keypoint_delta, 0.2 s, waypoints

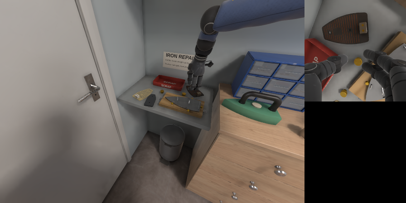R 249 354 625, 1 97 23, 8 22 -97, 31, tips 0 -27 176, 15 26 178, -15 26 178. Base. Camera 1301, 0 62 79, 100 0 0

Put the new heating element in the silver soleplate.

R448497476499477542485497539t500500500i500501500m500499500 B500500500
